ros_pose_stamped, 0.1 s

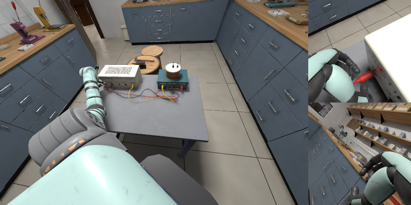R 488 -360 193, 61 8 -79, 79 -7 61, 14, tips 14 21 91, 14 58 92, 6 36 62. L 298 783 51, 55 -8 -83, 49 -77 39, 14, tips 14 -21 91, 14 -58 92, 5 -36 63. Base. Head 40 47. Camera 122 52 589, 42 44 -80, 64 -77 -9
right_pose: {position: {x: 0.4877, y: -0.3596, z: 0.1930}, orientation: {x: 0.682, y: 0.654, z: 0.265, w: 0.193}}
right_gripper: {position: 0.0135}
right_thumb: {thumb_x: 0.0138, thumb_y: 0.0208, thumb_z: 0.0908}
right_index: {index_x: 0.0142, index_y: 0.0575, index_z: 0.0917}
right_middle: {middle_x: 0.0056, middle_y: 0.0363, middle_z: 0.0622}
left_pose: {position: {x: 0.2981, y: 0.7831, z: 0.0505}, orientation: {x: 0.906, y: 0.309, z: 0.257, w: 0.130}}
left_gripper: {position: 0.0140}
left_thumb: {thumb_x: 0.0137, thumb_y: -0.0206, thumb_z: 0.0906}
left_index: {index_x: 0.0140, index_y: -0.0581, index_z: 0.0920}
left_middle: {middle_x: 0.0052, middle_y: -0.0363, middle_z: 0.0625}
base: {forward: 0.0000, left: 0.0000, turn_left: 0.000}
head: {pan: 0.700, tilt: 0.821}

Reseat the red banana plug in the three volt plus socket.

right_pose: {position: {x: 0.4878, y: -0.3595, z: 0.1931}, orientation: {x: 0.682, y: 0.654, z: 0.265, w: 0.193}}
right_gripper: {position: 0.0141}
right_thumb: {thumb_x: 0.0136, thumb_y: 0.0201, thumb_z: 0.0907}
right_middle: {middle_x: 0.0056, middle_y: 0.0363, middle_z: 0.0623}
left_pose: {position: {x: 0.3035, y: 0.7863, z: 0.0389}, orientation: {x: 0.906, y: 0.309, z: 0.257, w: 0.129}}
left_gripper: {position: 0.0141}
left_thumb: {thumb_x: 0.0137, thumb_y: -0.0201, thumb_z: 0.0906}
left_index: {index_x: 0.0138, index_y: -0.0580, index_z: 0.0920}
left_middle: {middle_x: 0.0052, middle_y: -0.0365, middle_z: 0.0621}
head: {pan: 0.698, tilt: 0.821}
